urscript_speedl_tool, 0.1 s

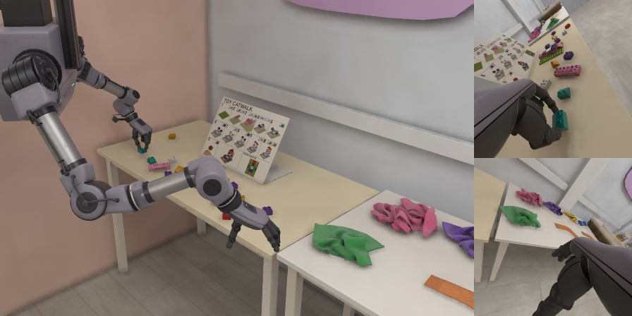R 45 715 1047, 0 100 0, 99 0 12, 96, tips 15 -12 123, 26 105 124, 5 106 125, -16 106 122, -40 102 103. L -440 883 2076, -1 100 0, -91 -1 40, 12, tips 11 -27 124, 22 -65 125, 5 -44 67, -11 -40 59, -27 -38 54. Base. Camera 910, 0 41 91, 100 -1 0

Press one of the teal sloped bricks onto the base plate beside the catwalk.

speedl(in_tool([0.000, 0.000, 0.000, 0.00, 0.00, 0.00]), a=5) # right
rq_move(0) # right
set_thumb([0.000, 0.000, 0.000]) # right
set_index([0.000, 0.000, 0.000]) # right
set_middle([0.000, 0.000, 0.000]) # right
set_ring([0.000, 0.000, 0.000]) # right
set_little([0.000, 0.000, 0.000]) # right
speedl(in_tool([-0.075, -0.210, -0.096, 0.00, 0.03, -0.64]), a=5) # left
rq_move(255) # left
set_thumb([0.000, 0.000, 0.000]) # left
set_index([0.000, 0.000, 0.000]) # left
set_middle([0.000, 0.000, 0.000]) # left
set_ring([0.000, 0.000, 0.000]) # left
set_little([0.000, 0.000, 0.000]) # left
set_base([0.000, 0.000, 0.00])
